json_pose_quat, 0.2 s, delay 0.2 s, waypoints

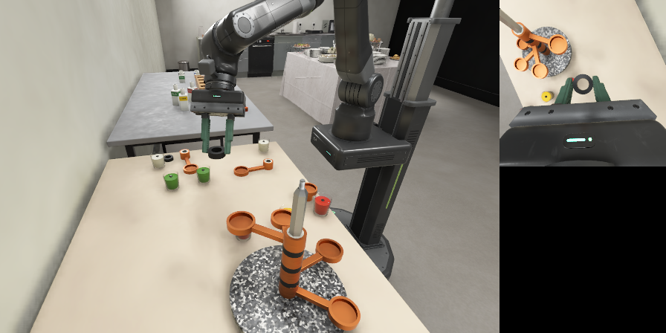R 608 346 254, 14 47 -87, 96 -28 0, 37. Camera 628 842 502, -16 -84 -51, -98 18 0
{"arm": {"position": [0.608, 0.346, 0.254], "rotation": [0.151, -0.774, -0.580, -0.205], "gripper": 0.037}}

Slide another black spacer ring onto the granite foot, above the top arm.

{"arm": {"position": [0.560, 0.431, 0.293], "rotation": [0.153, -0.773, -0.580, -0.205], "gripper": 0.025}}
